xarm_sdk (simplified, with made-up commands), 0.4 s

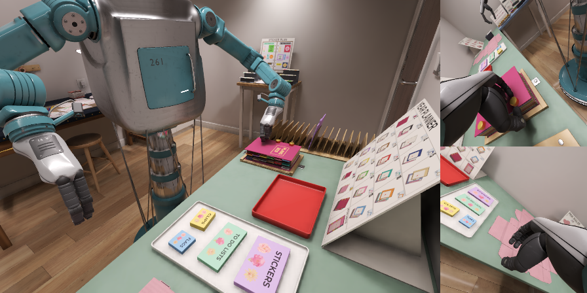R 396 -404 163, 0 0 -100, 100 0 0, 33, tips 15 23 124, 21 71 125, 4 71 125. L 357 273 51, 0 1 -100, -29 96 1, 15, tips 17 -25 107, 17 -68 108, 6 -43 74. Base. Camera 794 -447 427, -63 65 -44, 72 69 -2
right.set_servo_cartesian([395.7, -403.8, 163.1, -180.0, 0.1, 90.0])
right.set_gripper_position(295)
right.move_thumb(15.2, 22.7, 124.4)
right.move_index(20.8, 70.7, 125.5)
right.move_middle(4.4, 71.4, 125.5)
left.set_servo_cartesian([356.7, 272.8, 50.9, 179.2, 0.1, -163.3])
left.set_gripper_position(137)
left.move_thumb(16.8, -25.3, 106.5)
left.move_index(17.1, -68.3, 107.7)
left.move_middle(6.3, -43.3, 74.0)
base.move(0.0, 0.0, 0.0)

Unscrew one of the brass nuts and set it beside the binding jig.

right.set_servo_cartesian([395.9, -403.9, 163.0, -180.0, 0.0, 90.1])
right.set_gripper_position(296)
right.move_thumb(15.4, 22.3, 124.3)
right.move_index(20.8, 70.9, 125.5)
right.move_middle(4.4, 71.6, 125.5)
left.set_servo_cartesian([356.0, 269.2, 50.9, 179.9, 0.1, -215.0])
left.set_gripper_position(72)
left.move_thumb(17.8, -30.3, 106.5)
left.move_index(18.3, -62.2, 107.7)
left.move_middle(5.7, -43.5, 73.6)
